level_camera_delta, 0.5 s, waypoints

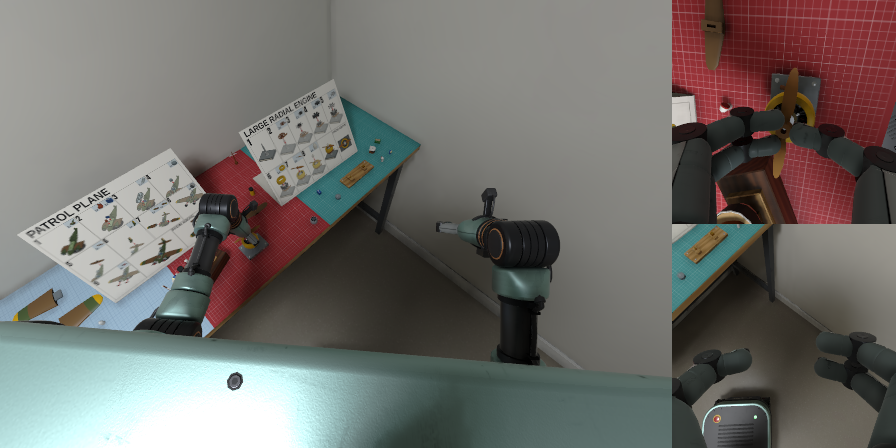R 296 545 317, 10 80 60, 99 -8 -6, 48, tips 0 -34 129, 12 32 130, -12 31 131. L -286 771 414, -2 98 22, 73 16 -66, 5, tips 0 13 130, 12 -8 130, -12 -10 130. Base. Camera 863, 0 86 51, 100 0 0

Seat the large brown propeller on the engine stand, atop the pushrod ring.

R500500501500500500499t500500500i500500500m500500500 L500503499500500500495t500498499i500503498m500504497 B500500499
